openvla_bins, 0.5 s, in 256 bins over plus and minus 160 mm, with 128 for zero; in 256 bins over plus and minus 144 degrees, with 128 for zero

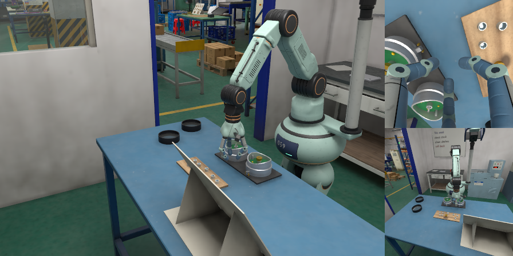R 158 109 1382, 1 92 39, -92 -14 37, 35, tips 0 -25 147, 22 13 147, -22 13 147. Base. Camera 749, 0 -92 -39

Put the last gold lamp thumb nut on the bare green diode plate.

75 127 139 128 98 115 63 128 128 128 128 128 128 128 128 128 128 128 128
